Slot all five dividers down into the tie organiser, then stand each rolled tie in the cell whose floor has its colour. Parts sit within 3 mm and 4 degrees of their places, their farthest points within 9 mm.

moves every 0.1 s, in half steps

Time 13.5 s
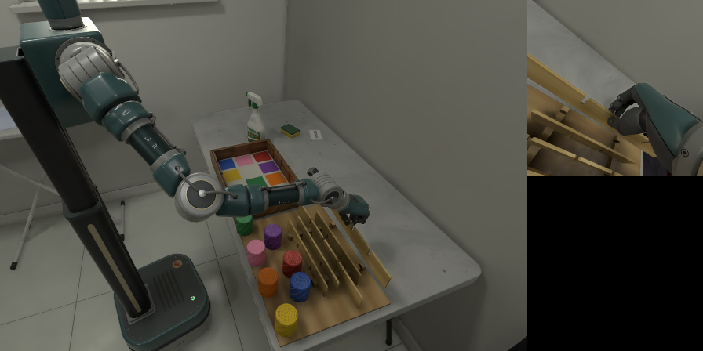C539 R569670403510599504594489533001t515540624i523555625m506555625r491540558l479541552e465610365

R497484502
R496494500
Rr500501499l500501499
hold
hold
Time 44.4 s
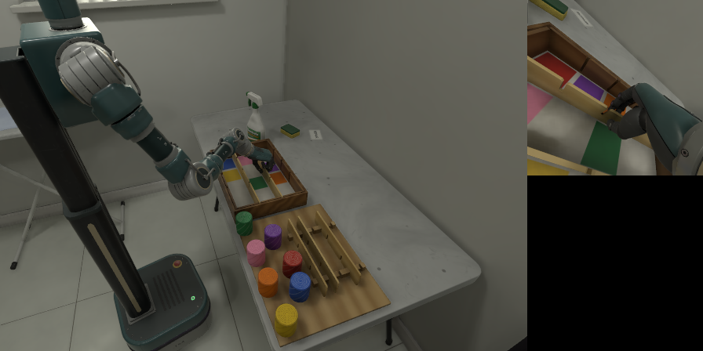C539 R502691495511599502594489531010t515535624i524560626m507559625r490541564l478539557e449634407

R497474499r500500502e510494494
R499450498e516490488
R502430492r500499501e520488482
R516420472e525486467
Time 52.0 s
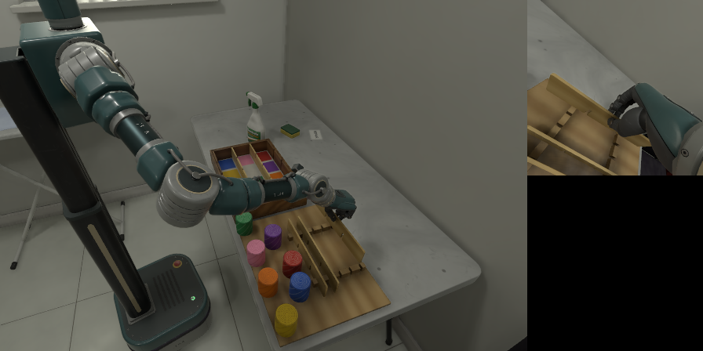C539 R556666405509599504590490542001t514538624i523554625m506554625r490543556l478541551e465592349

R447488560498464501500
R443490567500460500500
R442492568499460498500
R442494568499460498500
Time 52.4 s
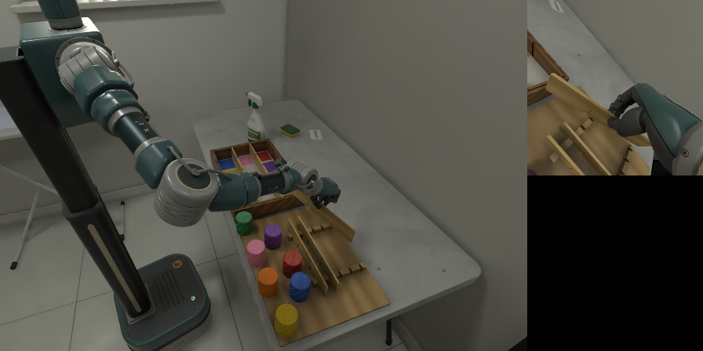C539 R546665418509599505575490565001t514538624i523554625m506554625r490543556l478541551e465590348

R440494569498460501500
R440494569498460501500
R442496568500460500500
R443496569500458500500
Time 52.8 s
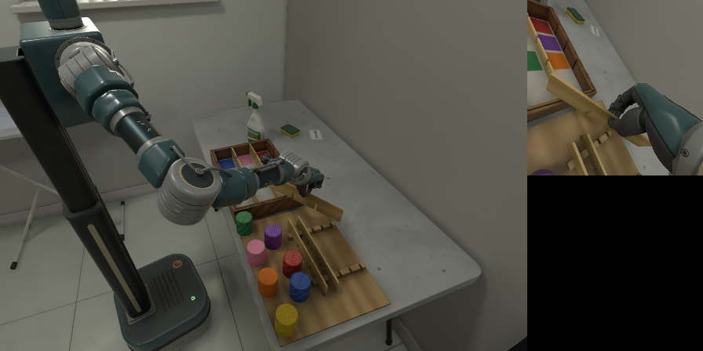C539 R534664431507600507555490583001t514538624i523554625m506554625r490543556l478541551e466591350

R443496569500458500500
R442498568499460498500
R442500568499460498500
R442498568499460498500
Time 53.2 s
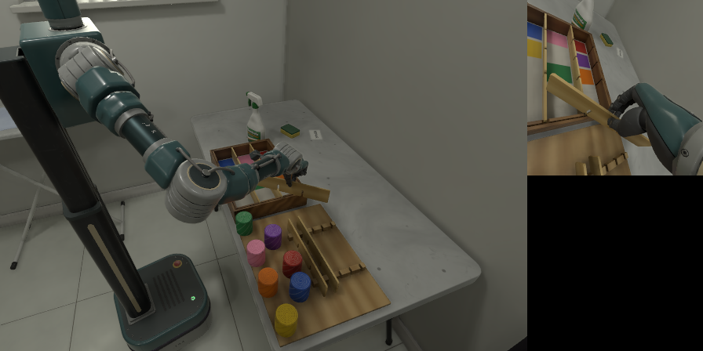C539 R523664444506600508529491595001t514538624i523554625m506554625r490543556l478541551e468594354

R442498568500460500500
R442500568500460500500e515520535
R442502568500460500500
R442502568499460498500
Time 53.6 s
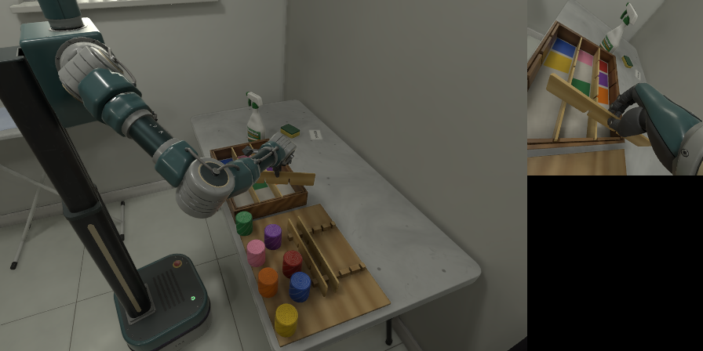C539 R512664458504600509501491600001t514538624i523554625m506554625r490543556l478541551e471599361

R442504568499460498500
R442506565499460498500
R446510563500462500500
R453514554500468500500
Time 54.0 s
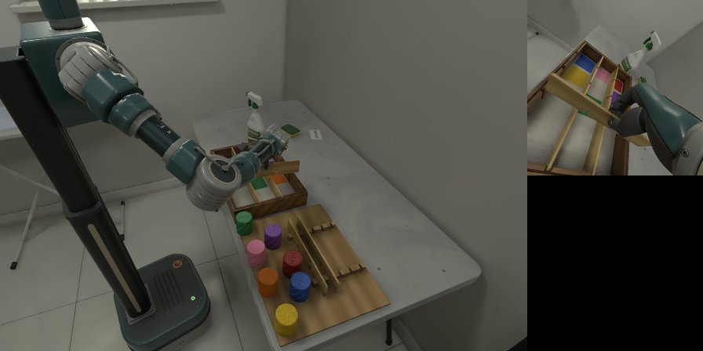C539 R501666471503600509475492596001t514538624i523554625m506554625r490543556l478541551e473604371

R463520544500474500500
R475522528499482498500
R485522513
R493518504
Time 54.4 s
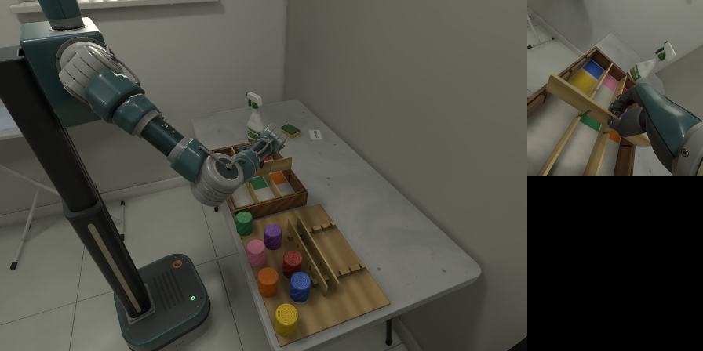C539 R497671476503600509465492593001t514538624i523554625m506554625r490543556l478541551e473608378

hold
hold
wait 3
Rt500512496i499494498
R499498498
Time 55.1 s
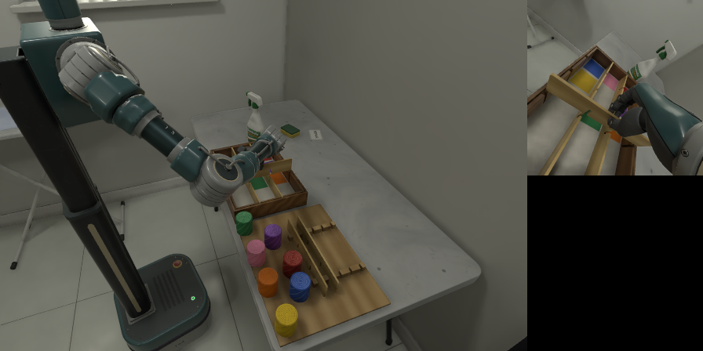C539 R497671476503600509465492593001t514538624i523554625m506554625r490543556l478541551e473608378

hold
hold
hold
R496504500
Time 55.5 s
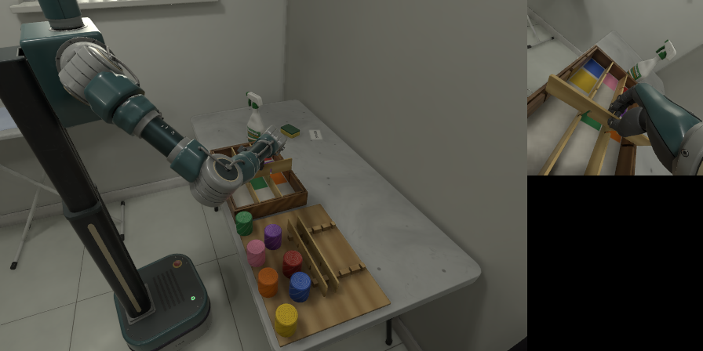C539 R498671476503600509465492593001t514538624i524554626m506554625r490543556l478541551e473608378

R493508499
R493512499501502497500
R493514499
R495516498
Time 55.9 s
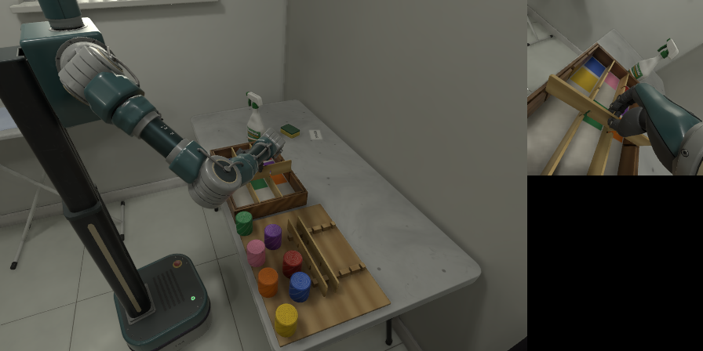C539 R497674475504599510466492594001t514538624i524554626m506554625r490543556l478541551e472609378

R496518500
R496516500
R496514500
hold
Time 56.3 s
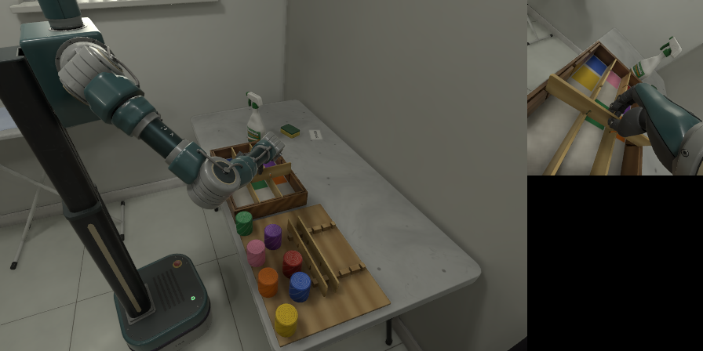C539 R497677475504599510466492594001t514538624i524554625m506554625r490543556l478541551e472610378

hold
hold
R499502503t502515495i498492497m500493497
R502504503t503526488i497487494m499488493r500500501l500500501
R501506502t504532484i496484492m499485491
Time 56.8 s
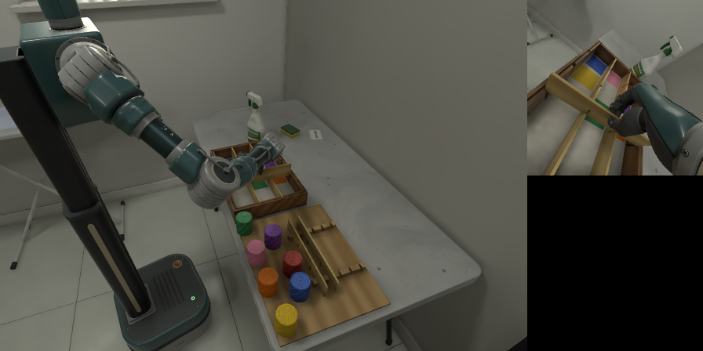C539 R497677475504599510466492594000t514539624i524553625m506554625r490543556l478541551e472611379

R498508501501500497500t504532484i496483492m498484491
R495508498r499500499
R491508496t506532484i499482492l500500499
R489510497
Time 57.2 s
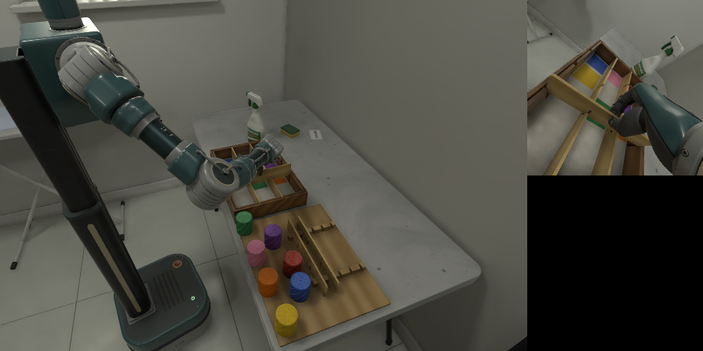C539 R497679475505599510466492594000t513539624i521553625m507553625r489543556l478542551e471611378

R492514498
R498514501
R502512503
R502512503
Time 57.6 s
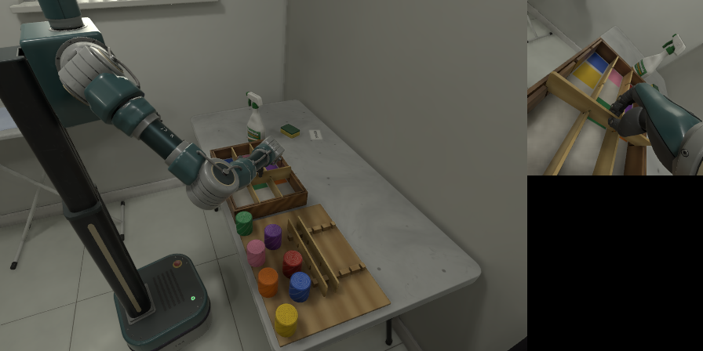C539 R497681475505599510466492594000t514539624i522553625m507553625r489543556l478541551e471612379

R500514500
R492514498
R487510498
R489510497e501498497
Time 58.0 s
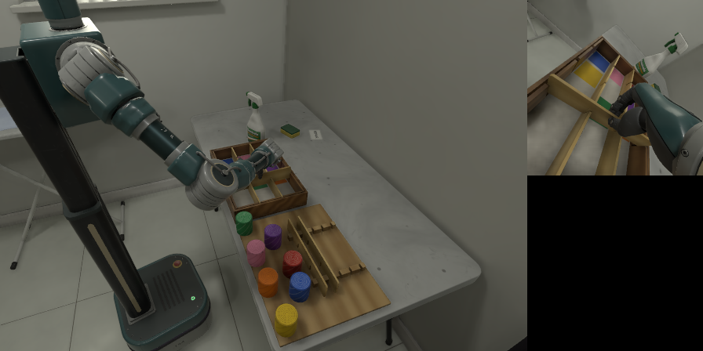C539 R497683475505599510466492594000t514539624i522553625m507553625r489543556l478541551e470613379

R492514498
R498514501
R504516502
R502514503
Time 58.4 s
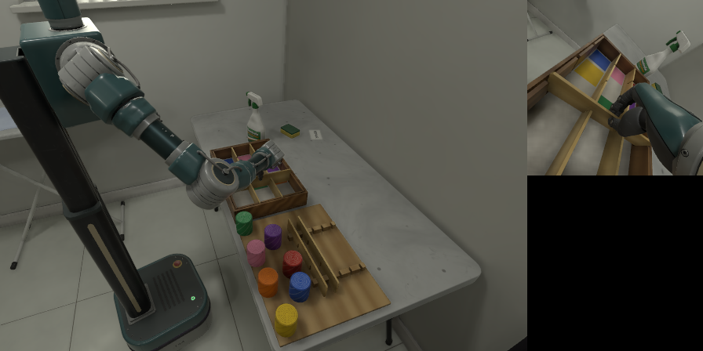C539 R497685475505599510466492594000t514539624i522553625m507553625r489543556l478541551e470613380

R498514501
R493512499
R489510497
R489512497t504532484i498484492
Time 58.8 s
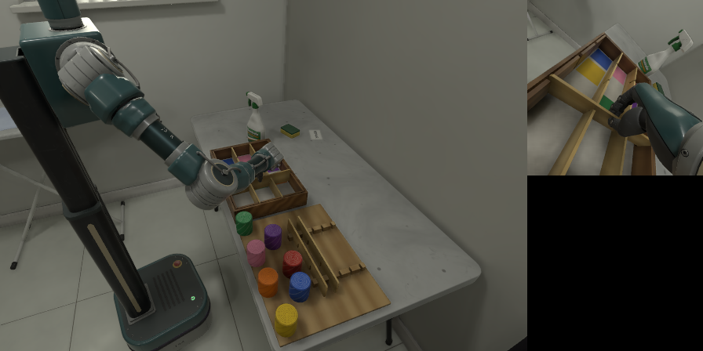C539 R497687475505599510466492594000t514539624i522553625m507553625r489543556l478541551e470614381

R492514498
R496518500
R498518501i493487494
R496516500
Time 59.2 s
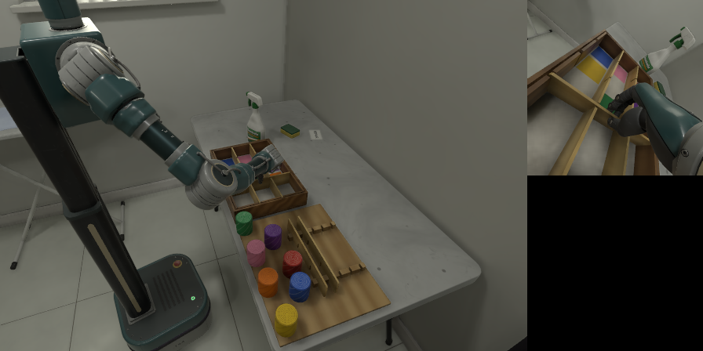C539 R497689475505599510466492594000t515539624i526553625m507553625r489543556l478541551e469615382

R493512499
Ri495485493
hold
hold
Rt502518493i495493497m498492496
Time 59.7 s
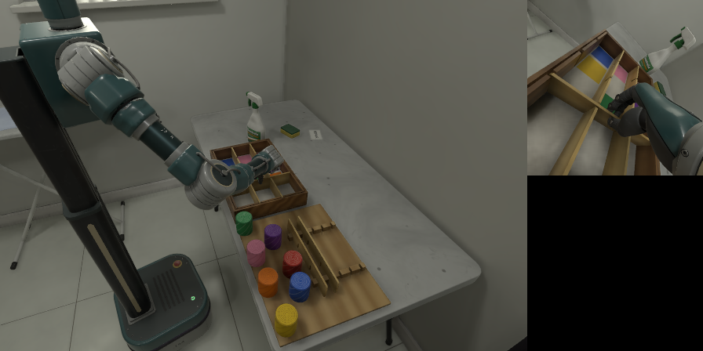C539 R497689475505599510466492594000t514539624i528552625m507553625r489543556l478541551e469615382

Rt499500500i498500500m500500501
Rt499499500i499501500m500501500
Rt500499500i500502500m501502500
Rt501499500i500502500m500502499
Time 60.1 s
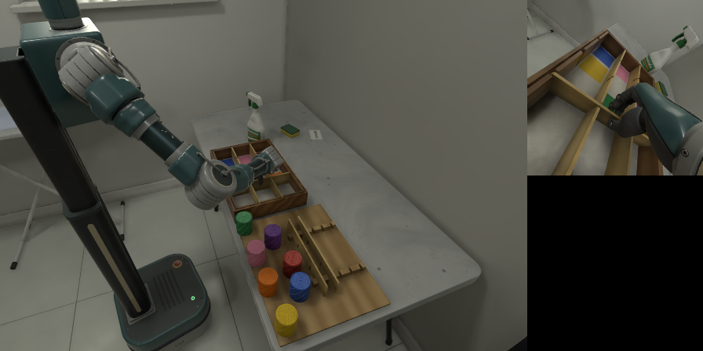C539 R497691475505599510466492594004t513536624i526555625m507555625r489543556l478541551e469616382

Rt501498500i500503500m500503500
Rt501497499i500503500m500503500
R498498501t500498499
Rt501500500i499502500m500502500r500500503l501499503
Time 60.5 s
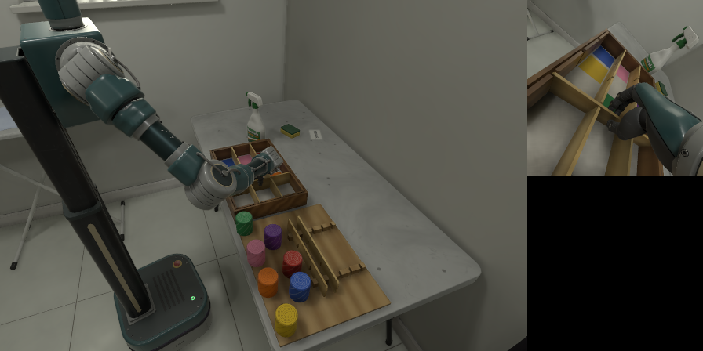C539 R497691475505599510466492594009t514533624i526558625m507558625r489543556l478541551e469615382

Rr500499504
Ri499501500m499501500r500498507l501498506
Ri499501500
Rr500501504l500500503
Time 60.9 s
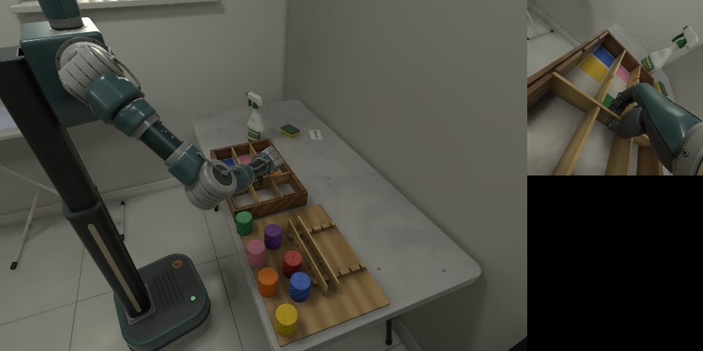C539 R497691475505599510466492594010t515534624i524559625m506559625r490541563l478539557e469615382

Rr500500502l500500502
Rr500500502
Rr500499502
R498488501l501500501
R497474499l501500501
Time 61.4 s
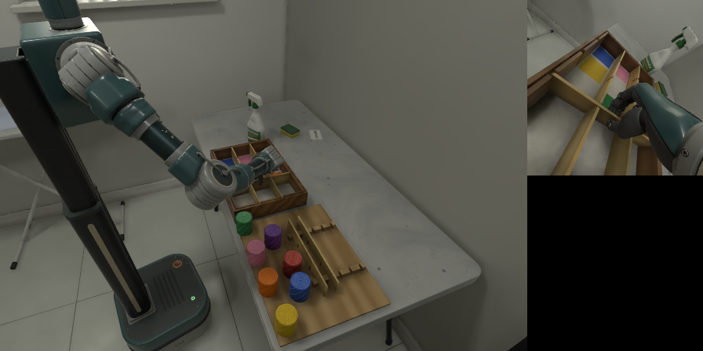C539 R497689475505599510466492594010t515534624i524559625m506559625r490541566l478539559e469615382

R501448497500502500500
R502430492500506500500
R513424474500516500500
R521432456501524502500
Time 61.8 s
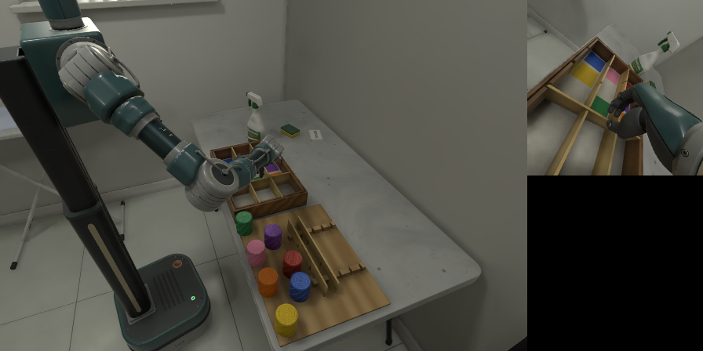C539 R499676472506599510473492596010t515534624i524559625m506559625r490541566l479539559e471610376

R530450439501532502500
R536468434501538502500
R537484431499540503500
R538492430499540503500e487464445
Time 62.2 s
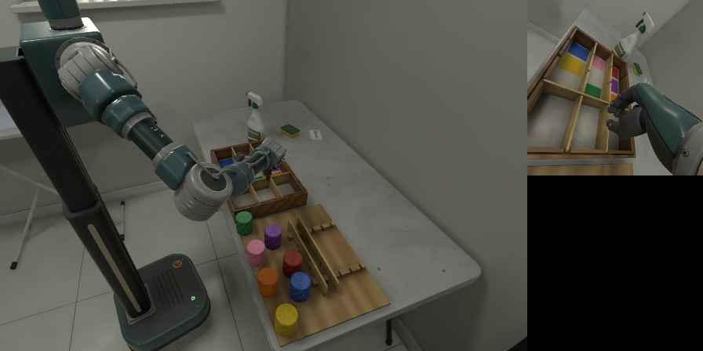C539 R506670458506599509498491600010t515534624i524559625m506559625r490541566l479539559e469603363

R536496429501540502500e487464448
R537496428501540502500e484464452
R536498429501540502500
R538496430500540500500
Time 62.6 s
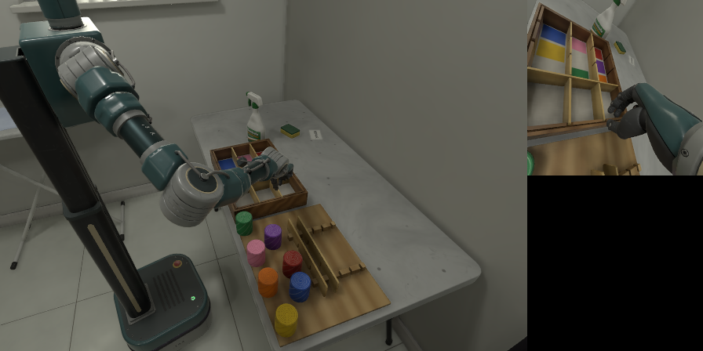C539 R514670444507599508526491596010t515534624i524559625m506559625r490541566l479539559e466596353

R537498431500538500500
R538498430500538500500
R536500429501540502500
R536500429501540502500
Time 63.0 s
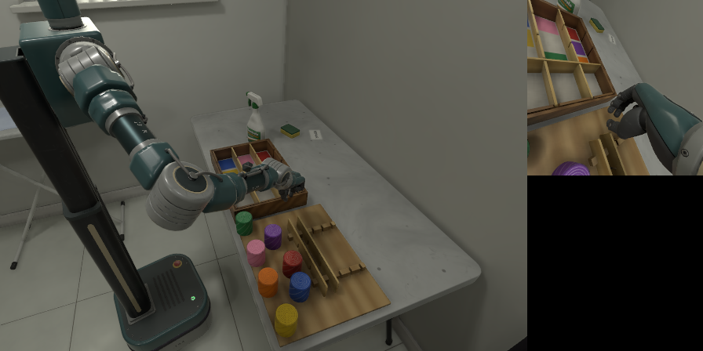C539 R522670430508599507551490586010t515534624i524559625m506559625r490541566l479539559e463590346

R537500431503540501500
R538500430502540499500
R538500430500540500500
R536502429500540500500
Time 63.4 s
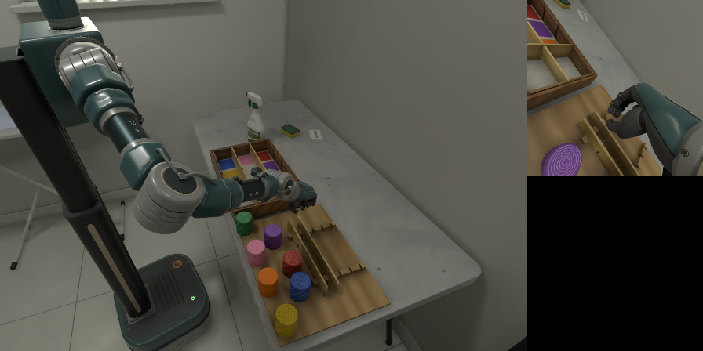C539 R531670415509599506572490569010t515534624i524559625m506559625r490541566l479539559e460587342

R536504429500540500500
R536506429503540501500
R537512431503540501500
R534522435500540500500
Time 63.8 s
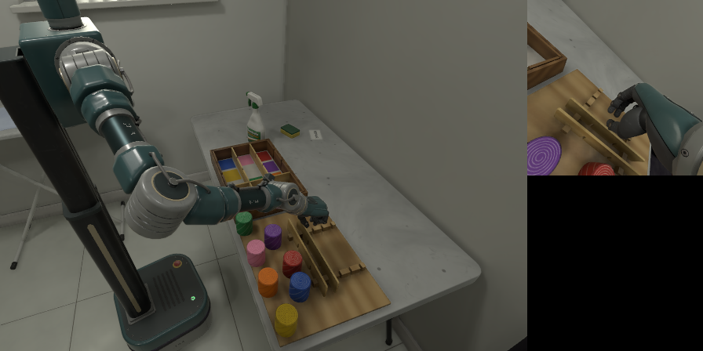C539 R539672401509599505588490546010t515534624i524559625m506559625r490541566l479539559e457588340

R527536446500532500500
R518544460500524500500
R510542478
R501532493
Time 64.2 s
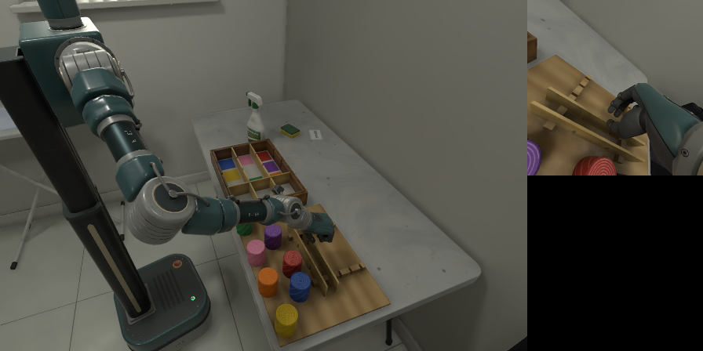C539 R543681394509600504594490533010t515534624i524559625m506559625r490541566l479539559e454595343

R498516501
hold
hold
hold
R497506502500502500500
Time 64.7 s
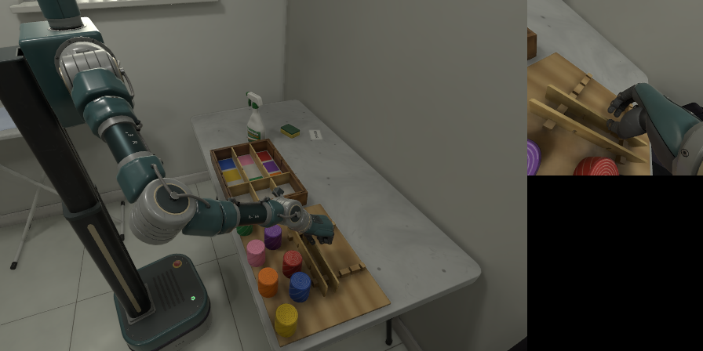C539 R543682394509599503594490533010t515534624i524559625m506559625r490541566l479539559e454597344

R497516502
R497526502
R497528502
R497524502
